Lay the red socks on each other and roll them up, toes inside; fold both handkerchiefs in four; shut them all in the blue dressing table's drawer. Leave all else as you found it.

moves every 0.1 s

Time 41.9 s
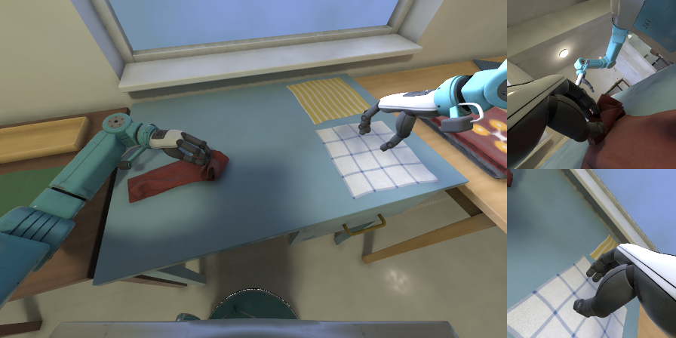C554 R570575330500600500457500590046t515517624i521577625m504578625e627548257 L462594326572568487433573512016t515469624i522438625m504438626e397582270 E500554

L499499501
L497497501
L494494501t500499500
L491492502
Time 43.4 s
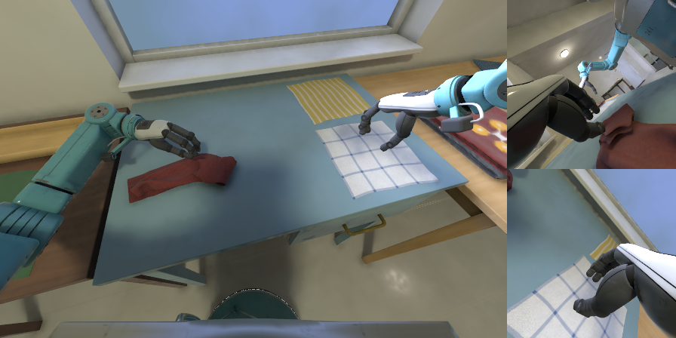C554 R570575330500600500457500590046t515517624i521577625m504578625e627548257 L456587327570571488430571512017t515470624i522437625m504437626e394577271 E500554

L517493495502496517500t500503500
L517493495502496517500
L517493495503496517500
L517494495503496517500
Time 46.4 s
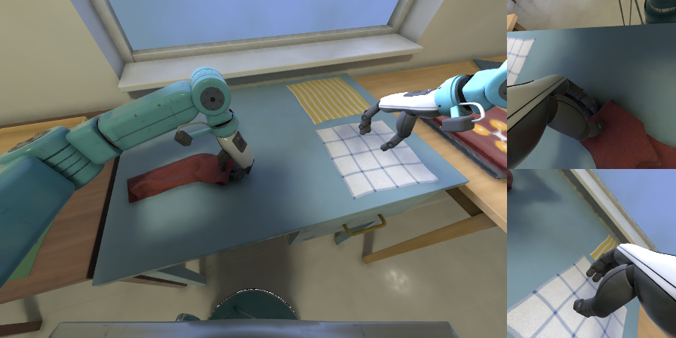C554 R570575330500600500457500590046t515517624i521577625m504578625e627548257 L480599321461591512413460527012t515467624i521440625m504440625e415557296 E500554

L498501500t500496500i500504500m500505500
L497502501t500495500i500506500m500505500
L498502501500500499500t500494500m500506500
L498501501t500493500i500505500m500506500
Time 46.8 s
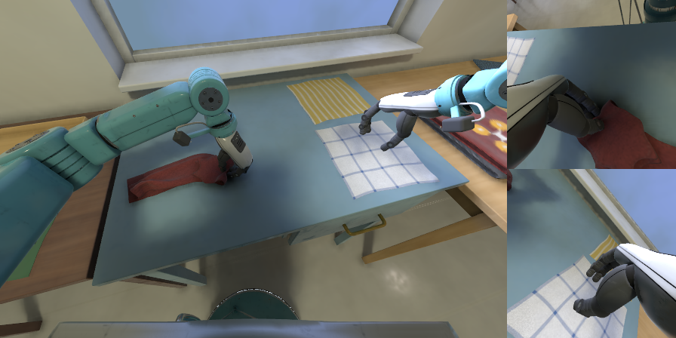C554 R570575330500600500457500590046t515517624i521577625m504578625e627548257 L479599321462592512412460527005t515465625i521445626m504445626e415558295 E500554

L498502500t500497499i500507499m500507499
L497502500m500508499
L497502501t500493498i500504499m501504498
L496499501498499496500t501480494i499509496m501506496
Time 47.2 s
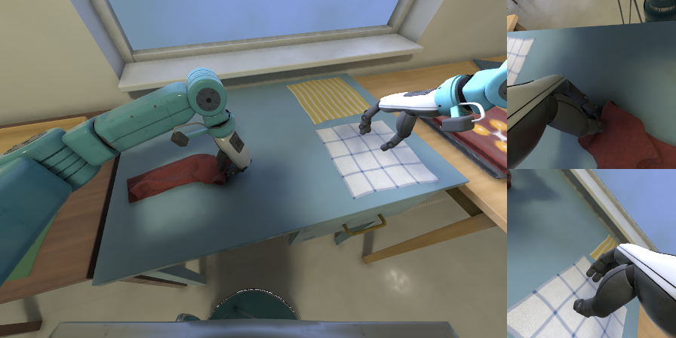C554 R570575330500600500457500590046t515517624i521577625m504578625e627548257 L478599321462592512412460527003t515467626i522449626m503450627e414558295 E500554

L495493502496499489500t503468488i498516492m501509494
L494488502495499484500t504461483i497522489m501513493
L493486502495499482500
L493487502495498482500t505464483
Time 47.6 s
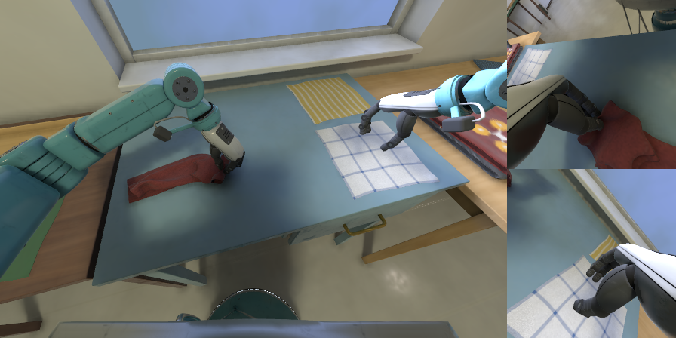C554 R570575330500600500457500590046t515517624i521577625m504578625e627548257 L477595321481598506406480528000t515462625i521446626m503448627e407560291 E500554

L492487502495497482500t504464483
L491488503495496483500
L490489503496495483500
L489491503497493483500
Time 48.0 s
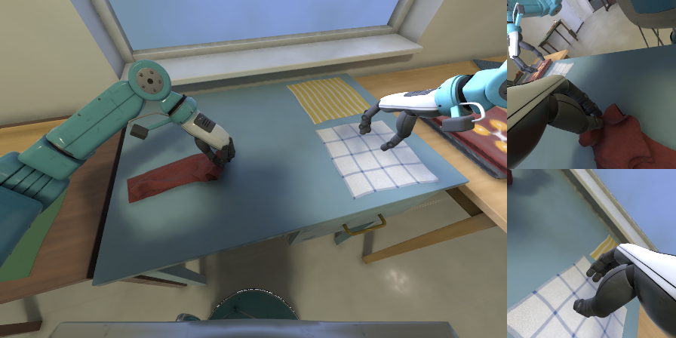C554 R570575330500600500457500590046t515517624i521577625m504578625e627548257 L474590322506600499403506523000t515461625i522446626m503448627e399563285 E500554

L488491502497492484500
L487492502497491485500
L487494502497490485500e480507478
L486496502498490485500
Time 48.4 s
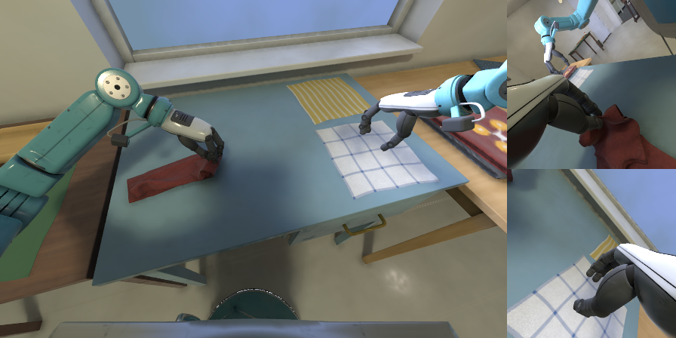C554 R570575330500600500457500590046t515517624i521577625m504578625e627548257 L470587323529596498405529510000t514461625i522446626m503448627e391567277 E500554

L486499501499490485500
L486502500500489485500
L485504498500488486500
L484506497501488486500
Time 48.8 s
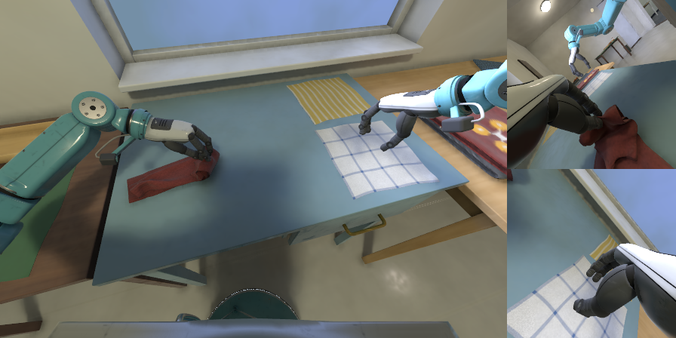C554 R570575330500600500457500590046t515517624i521577625m504578625e627548257 L465587323548588504412548495000t514460625i522446626m502448627e384572265 E500554

L485508497501488486500
L484510496501487487500
L484512495502487487500
L484514493503487488500
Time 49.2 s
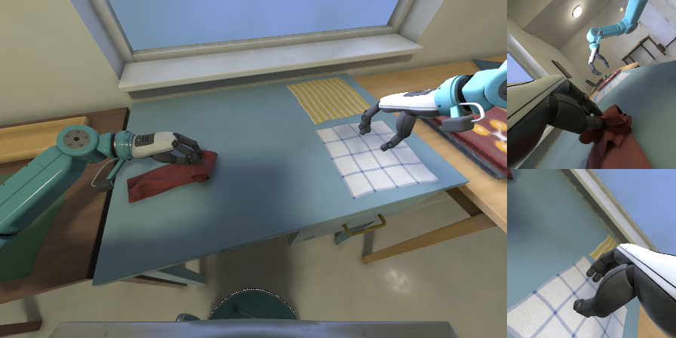C554 R570575330500600500457500590046t515517624i521577625m504578625e627548257 L458590322562577516426564481000t514460625i522446626m502448627e379576249 E500554

L484516492503487489500
L487513494502489492500e498508470
L494507497e499503485
Le500500497
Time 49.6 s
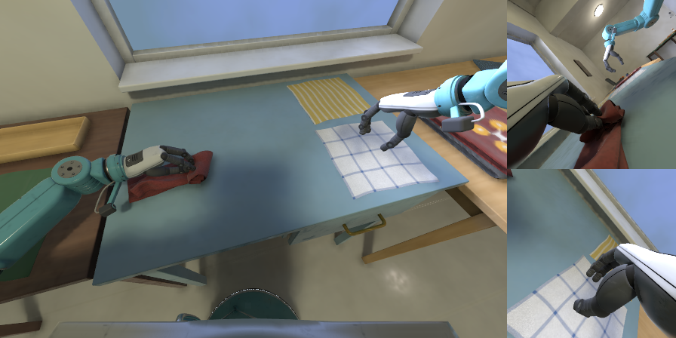C554 R570575330500600500457500590046t515517624i521577625m504578625e627548257 L454594320567568528437573473000t514460625i522446626m502448627e378579237 E500554

hold
L500501500
Lt505467484
Lt504476489i498516492m502508494
L500500500t502494496i499501498m502497497
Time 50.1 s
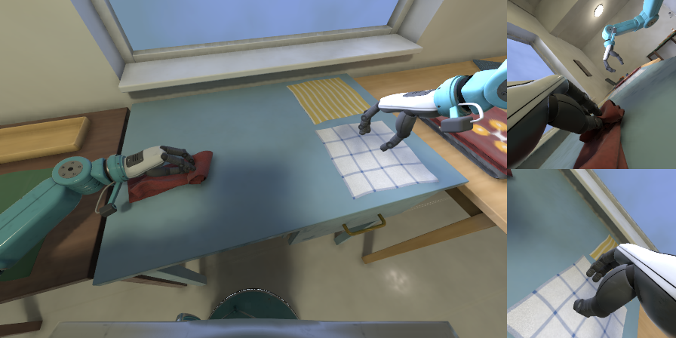C554 R570575330500600500457500590046t515517624i521577625m504578625e627548257 L454595320567569528437573474000t514460625i522446626m503447627e378580238 E500554

Lt501507499i499492499m501490499
Lt501510500i499491500m501491499
Lt501510500i499492499m501493499
Lt501506501i500496500m500497500
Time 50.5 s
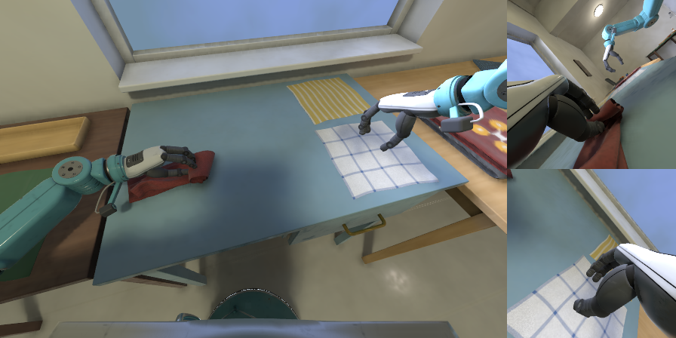C554 R570575330500600500457500590046t515517624i521577625m504578625e627548257 L454595320567569528437573474017t515469624i521437625m504437625e378580238 E500554

Lt500501500i500500499m500500499
Li500501500m500501500
Lt500496500
L499499500t501492498i500503499m500502499
Lt501491498i500504499
L499499499t500494498
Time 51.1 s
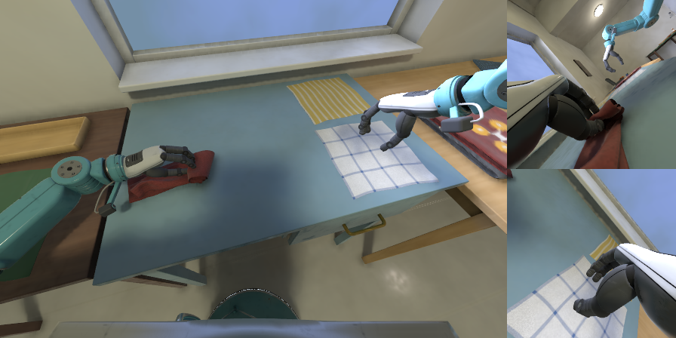C554 R570575330500600500457500590046t515517624i521577625m504578625e627548257 L453594320567569528437573474009t516463623i521439624m504438624e378579238 E500554

L497497498t500498500i500501500
L494494498t500501500
L492492497t500502501m500500501
L491490496t500502501i500499501
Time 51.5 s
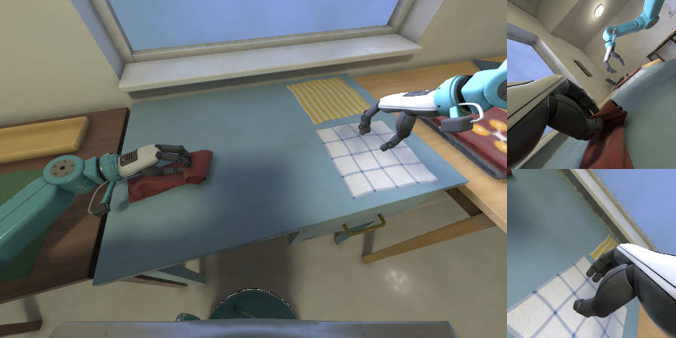C554 R570575330500600500457500590046t515517624i521577625m504578625e627548257 L451592319567569528437573474008t516462623i521440624m504439624e376578236 E500554

L489489495t500502501
L489489496
L493493497t500505500i500499500m500499500
hold
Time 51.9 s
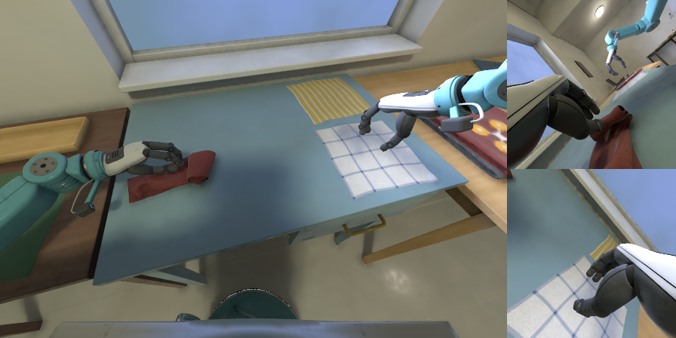C554 R570575330500600500457500590046t515517624i521577625m504578625e627548257 L447588317567569528437573474011t516465624i521439625m504439625e374575234 E500554

Li500499500
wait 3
Lt500500501
hold
L500499500t500503500i500496500m500497500
L505496502498501506500t500509500i500490500m500491500
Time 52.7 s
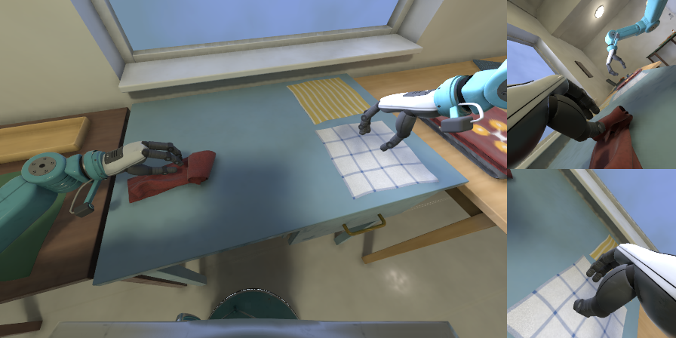C554 R570575330500600500457500590046t515517624i521577625m504578625e627548257 L447588317567569528437573474017t515469624i521438625m504437625e374575234 E500554

L510493504496502513500t500510500i500490500m500490500
L512491505495503516500
L513491505494503517500
L513492505494503517500t500501500
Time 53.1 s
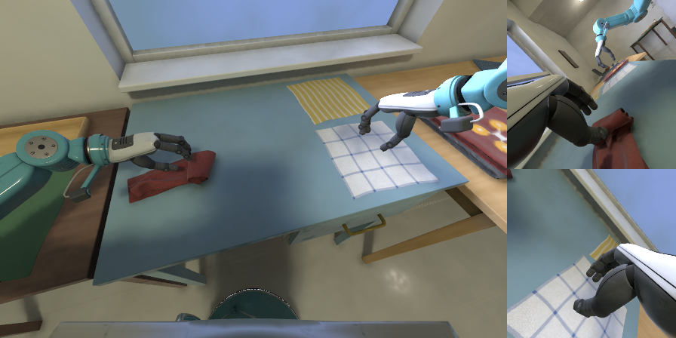C554 R570575330501600500457500590046t515517624i521577625m504578625e627548257 L452586319552583520422556472036t515478624i521428625m504427625e371565244 E500554

L513492506494503517500
L513493505495503517500
L512495505495504517500
L512497504496505517500
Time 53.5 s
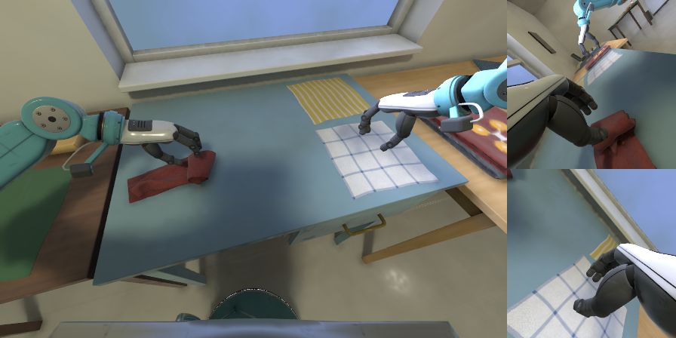C554 R570575330501600500457500590046t515517624i521577625m504578625e627548257 L456584320531594510410533472036t515479624i521428625m504427625e375562258 E500554

L512499504497505517500e517493534
L512501503497506517500
L512503503497507517500
L512504503497507516500
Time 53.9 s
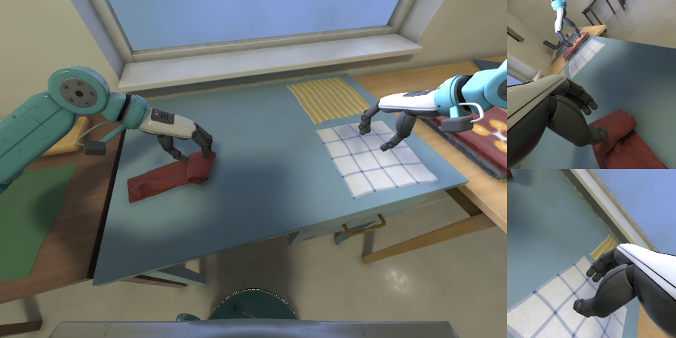C554 R570575330501600500457500590046t515517624i521577625m504578625e627548257 L460584322508600504402508480036t515479624i521428625m504427625e383560272 E500554

L512505503498507516500
L511505502498508516500
L511505502498508516500
L512507502498508517500
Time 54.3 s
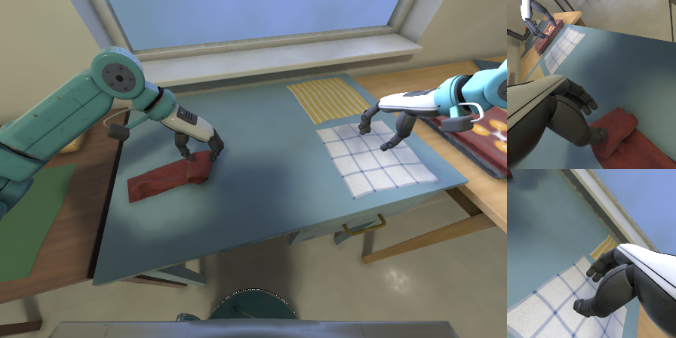C554 R570575330501600500457500590046t515517624i521577625m504578625e627548257 L464586323485599500402485491036t515479624i521428625m504427625e393557283 E500554

L512509502498507517500
L510514501499506515500
L507520501499505513500
L503522501499503509500
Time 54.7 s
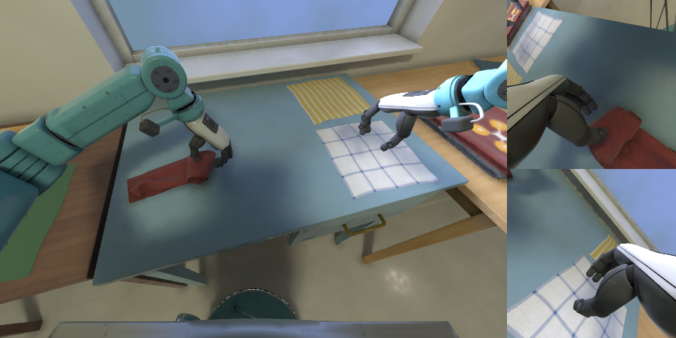C554 R570575330501600500457500590046t515517624i521577625m504578625e627548257 L467592323463593500407463500036t515479624i521428625m504427625e403556291 E500554

L501520501500500505500
L500513500
hold
hold
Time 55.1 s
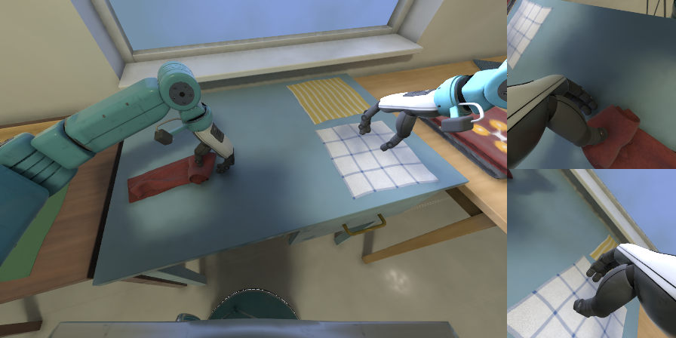C554 R570575330500600500457500590046t515517624i521577625m504578625e627548257 L467597324459591500409459500036t515479624i521428625m504427625e405558291 E500554

hold
L499501500t500495500i500505500m500504500
hold
L499501501500499500500t500495500i500505500m500504500
L499502501t500495500i500505500m500504500
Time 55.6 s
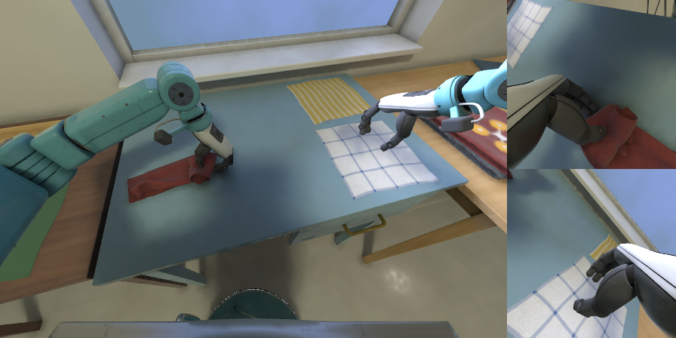C554 R570575330500600500457500590046t515517624i521577625m504578625e627548257 L467598324459591500409459499028t515475624i521433625m504431625e405558291 E500554

L499502500500499499500i500505500m500504500
L499502500500499499500t500495500i500505500m500504500
L499501500500499499500t500495500i500505500m500504500
L499502501t500495500i500505500m500504500
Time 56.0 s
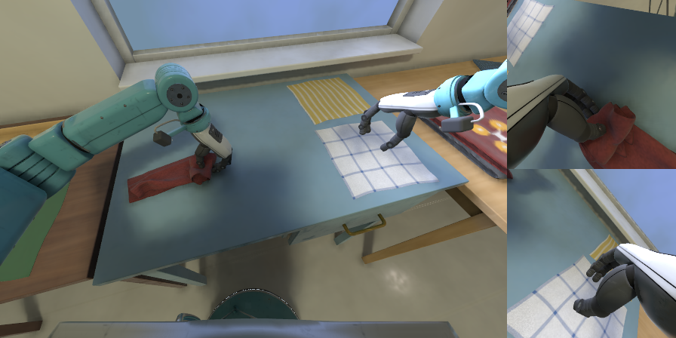C554 R570575330500600500457500590046t515517624i521577625m504578625e627548257 L466598324460592499408460498019t515471625i521439625m504436625e404558291 E500554

L499502500500499499500t500494499i500505500m500504500
L498502500t500493499i500506500m500504500
L498502501500499500500t500497499i500506500m500504500
L499502501500499499500i500506499m500505500
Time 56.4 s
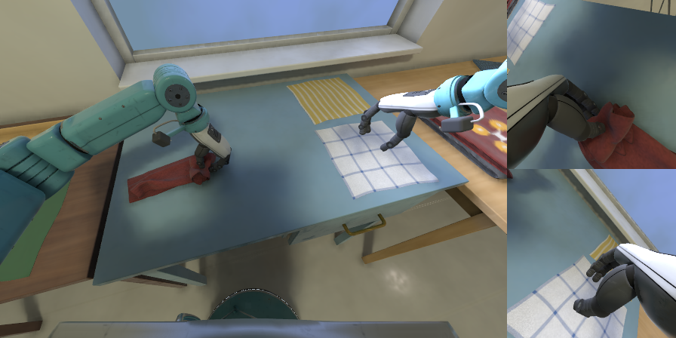C554 R570575330500600500457500590046t515517624i521577625m504578625e627548257 L466598324461592499408460497012t515470625i521444626m504441625e403558290 E500554

L497497500500498492500i500507499m500505500
L494492500500497485500i500507499m500505500
L493488499501497482500t500498500m500505500
L493487499501497482500i500506499m500505500
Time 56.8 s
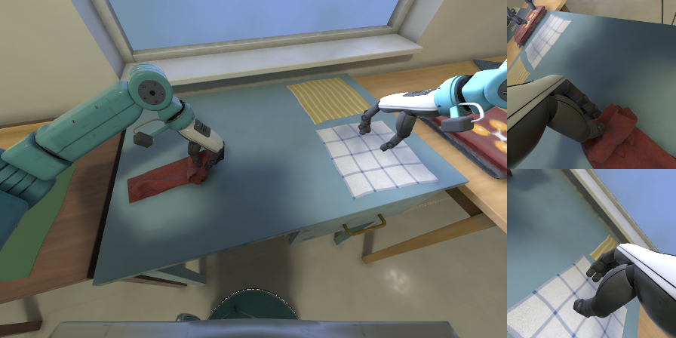C554 R570575330500600500457500590046t515517624i521577625m504578625e627548257 L464595324480598499402479493007t515470625i521450626m504446626e397560285 E500554

L493488499502496482500m500506500
L492489499502495482500m500506500
L491489498502495482500t501491498i500504499m500502499e475503475
L490489497502494483500t502478493i498511495m501506496
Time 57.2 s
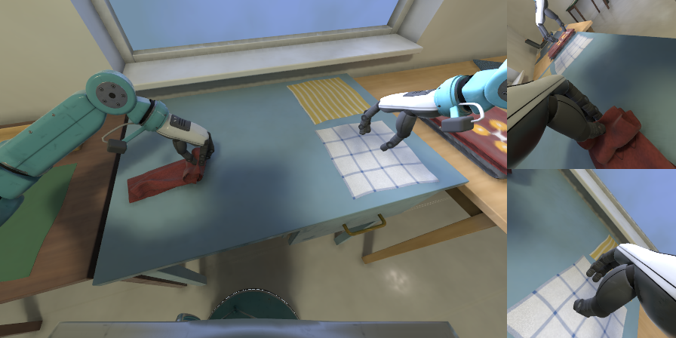C554 R570575330500600500457500590046t515517624i521577625m504578625e627548257 L462590323505600502401505486004t515470625i521453625m504450626e387562276 E500554

L489490496503492483500t504467488i497518491m501509494
L487492495503491484500t504465486i497521489m501511494
L487493495503491484500
L487494495503492484500
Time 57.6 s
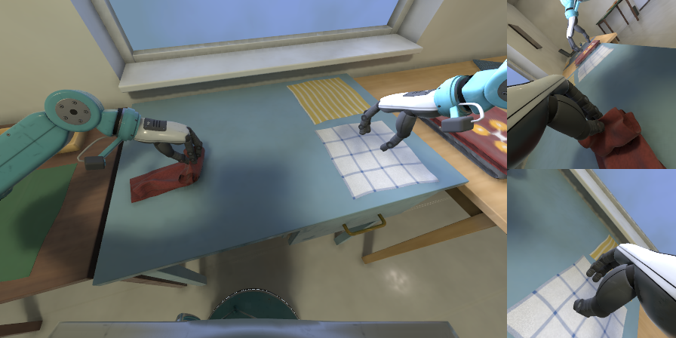C554 R570575330500600500457500590046t515517624i521577625m504578625e627548257 L458586321527596508408529474001t515467625i522453625m507450626e378563263 E500554

L485497494504493483500t504466485
L483501493505494483500
L481505492505495483500
L480508492505496483500m497512493
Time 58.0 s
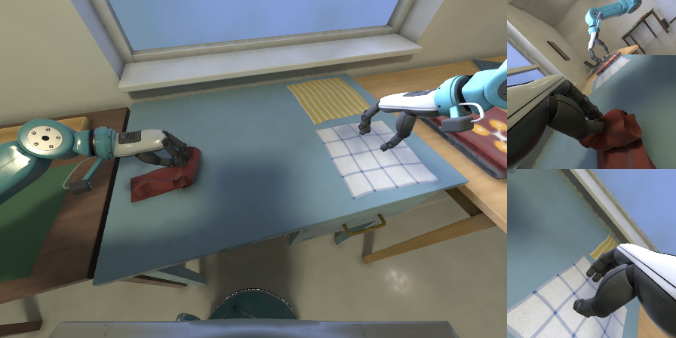C554 R570575330500600500457500590046t515517624i521577625m504578625e627548257 L451587319549586518420552470001t514467625i522453625m508450626e371562247 E500554

L479512492506497484500
L478515491506497484500
L479516491505498486500i496520489
L481514492504500488500
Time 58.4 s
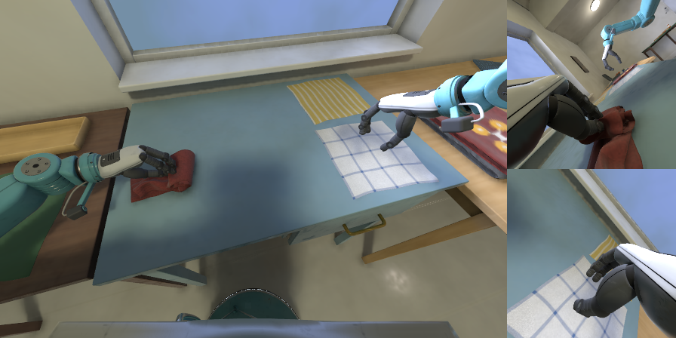C554 R570575330500600500457500590046t515517624i521577625m504578625e627548257 L443592315564572527434570472000t514467625i522453625m509450626e370568234 E500554

L489509495503501493500
hold
L500501500
hold
hold
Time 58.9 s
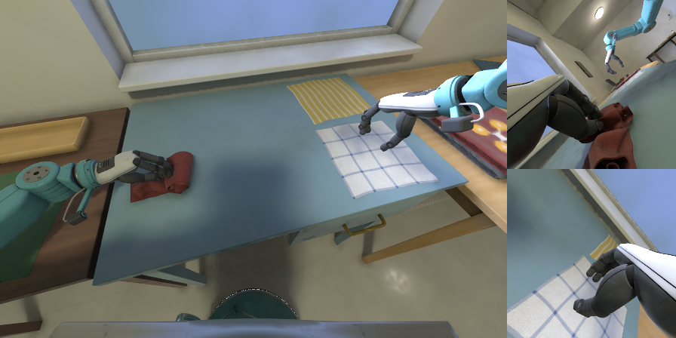C554 R570575330500600500457500590046t515517624i521577625m504578625e627548257 L441593315568568528437573474000t514467625i522453625m508450626e372572231 E500554

Lt504470487i497517491m496510494
Lt503482494i498505497m496503497
Lt502497499i499490501m498492499e502504498
Lt502503500i500486501m500488500
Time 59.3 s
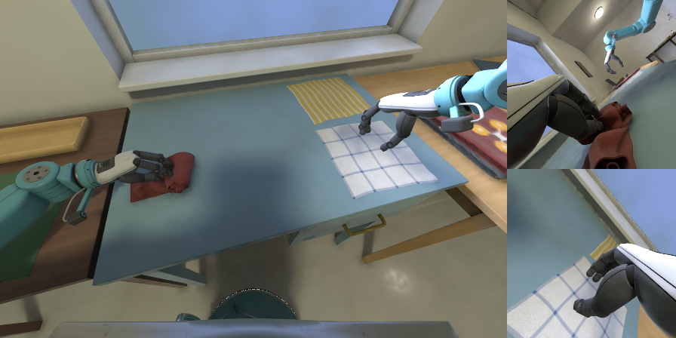C554 R570575330500600500457500590046t515517624i521577625m504578625e627548257 L441593315567568528437573474001t513465624i521449625m504448625e372572231 E500554

Li501486500m500488500
Lt501505500i501490499
Li500497500m500498500
Lt500501500i500501500
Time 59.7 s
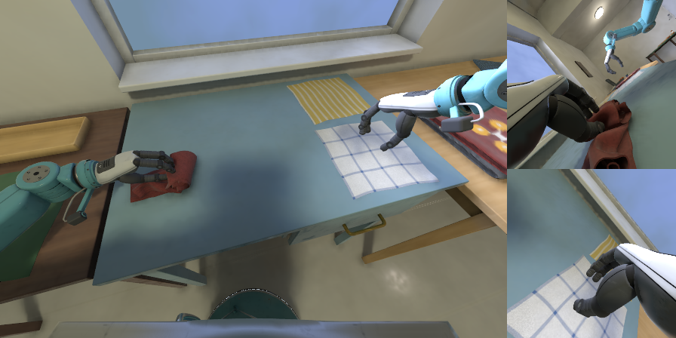C554 R570575330500600500457500590046t515517624i521577625m504578625e627548257 L441593315568568528437573474018t515469624i521436625m504437625e373573230 E500554

hold
Le502504498
L499500500
L499499500t501495499i500502499m500501499
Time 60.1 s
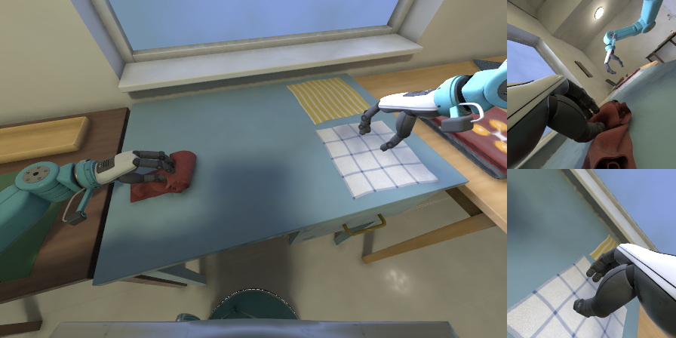C554 R570575330500600500457500590046t515517624i521577625m504578625e627548257 L441593315568568528437573474017t515469624i521438625m504437625e373574230 E500554

L498498499t501492498i499505499m500502499
L496495498
L493493497
L491491497i500501500m500501500e498497494
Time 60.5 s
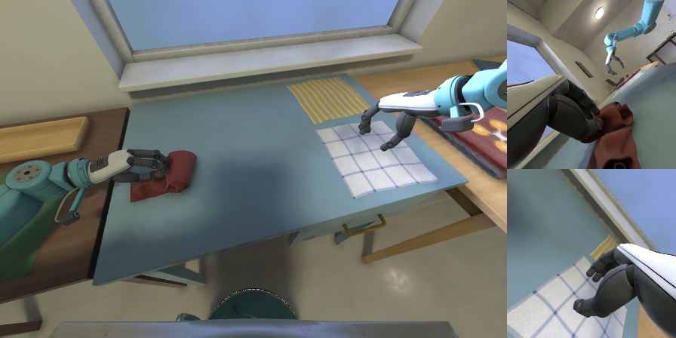C554 R570575330500600500457500590046t515517624i521577625m504578625e627548257 L439591314568568528437573474006t516462622i520442624m504439624e372572229 E500554

L490490496t500501500i500499500e500500493
L489488495t499507502i501495501m500498501e499499492
L491491496m500498501
L495495498
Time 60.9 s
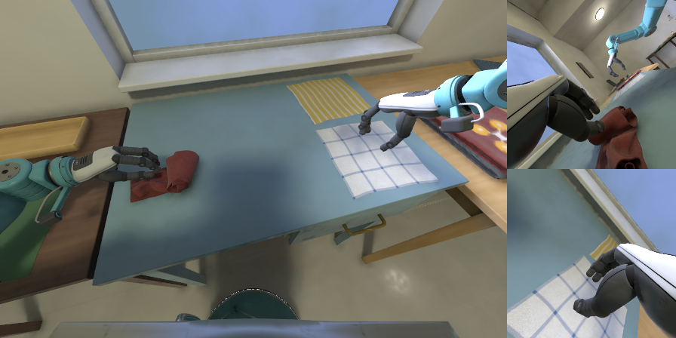C554 R570575330500600500457500590046t515517624i521577625m504578625e627548257 L435587312567568528437573474014t515467624i521438625m504438625e372572226 E500554

hold
L500500500
hold
hold
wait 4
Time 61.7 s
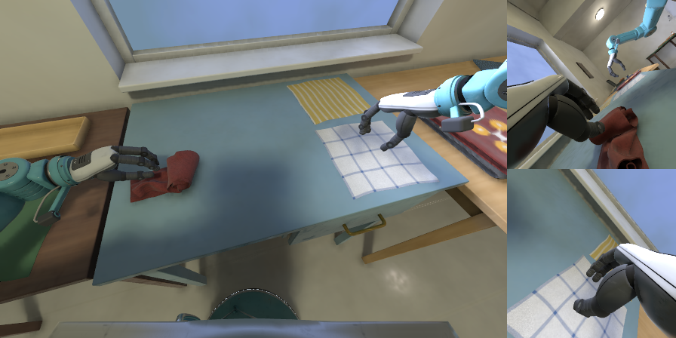C554 R570575330500600500457500590046t515517624i521577625m504578625e627548257 L435586312568568528437573474016t515469624i521438625m504438625e372571226 E500554

L504497502498500507500t500506500i500494500m500494500
L509494504495500513500t500512500i500489500m500488500
L512491505493500516500t500513500i500487500m500487500
L512492504493500517500
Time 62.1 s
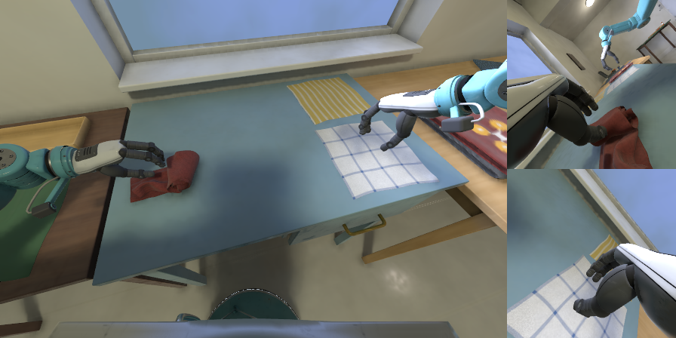C554 R570575330500600500457500590046t515517624i521577625m504578625e627548257 L438585313557579523427561470035t515478624i521428625m504428625e368562231 E500554

L511492504494500517500
L510493504494500516500
L511494504494500516500
L512496505494501516500
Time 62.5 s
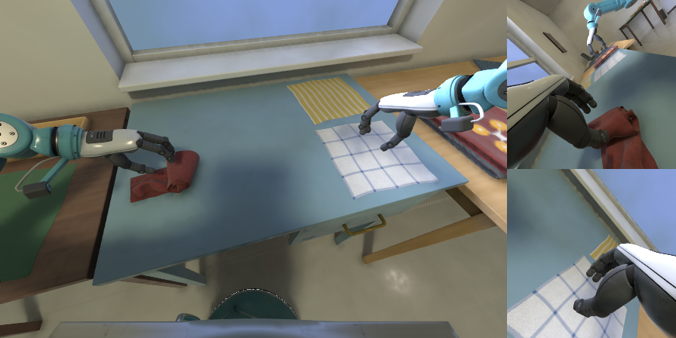C554 R570575330501600500457500590046t515517624i521577625m504578625e627548257 L441583314536592514414539466044t515482624i521424625m504424625e366555241 E500554

L512498506495502517500
L512499506495503517500
L513501505495503516500
L513503505495504516500
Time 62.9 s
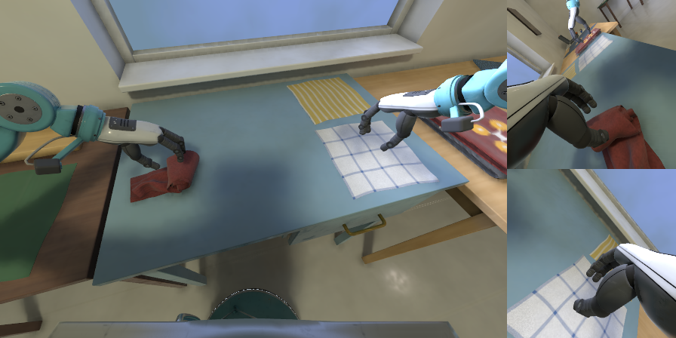C554 R570575330501600500457500590046t515517624i521577625m504578625e627548257 L446583316513599506407514467044t515482624i521423625m504424625e372559256 E500554

L513504505495505516500
L513505505496505517500
L514505505496505517500
L514506504496505516500
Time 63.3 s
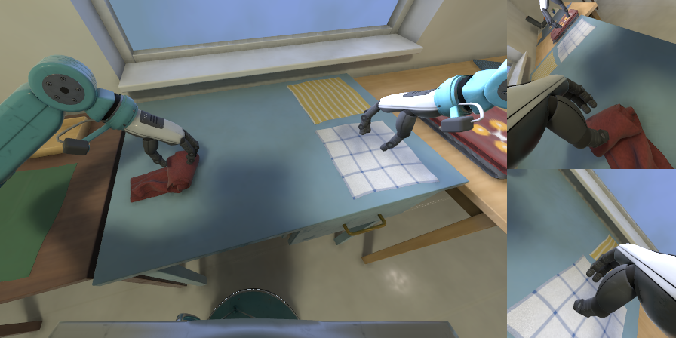C554 R570575330501600500457500590046t515517624i521577625m504578625e627548257 L450585318489599499404489473044t515482624i521423625m504424625e382560271 E500554

L513507505495505516500
L512509505496505516500
L511515503496505515500
L508521502497503512500
